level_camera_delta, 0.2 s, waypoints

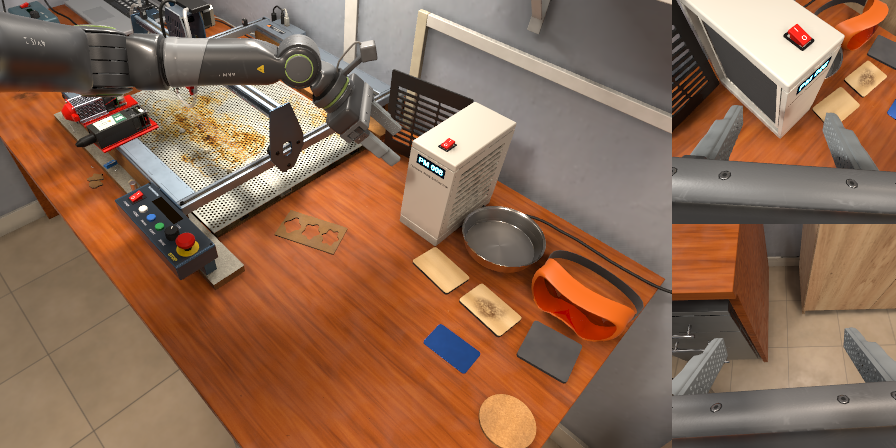R 36 586 -140, 54 68 50, 71 -5 -70, 110. L 106 513 673, 75 66 -8, -11 1 -99, 75. Camera 704, 1 73 68, 100 -2 0

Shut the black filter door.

R500504500500500500500 L500501499
